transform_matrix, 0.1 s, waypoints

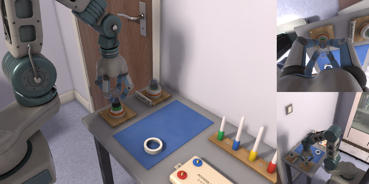R 465 59 97, 0 0 -100, 49 -87 0, 39, tips 0 -28 157, 29 0 157, 0 30 157, -29 0 157. Camera 75 -551 591, 52 64 -56, 75 -66 -4
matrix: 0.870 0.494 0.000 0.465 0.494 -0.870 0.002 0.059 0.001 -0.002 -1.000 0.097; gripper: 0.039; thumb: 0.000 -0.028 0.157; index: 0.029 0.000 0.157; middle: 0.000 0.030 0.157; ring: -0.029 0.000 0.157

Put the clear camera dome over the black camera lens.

matrix: 0.870 0.493 -0.005 0.465 0.493 -0.870 -0.002 0.059 -0.005 0.000 -1.000 0.083; gripper: 0.024; thumb: 0.000 -0.025 0.156; index: 0.024 0.000 0.155; middle: 0.000 0.024 0.155; ring: -0.024 0.000 0.155
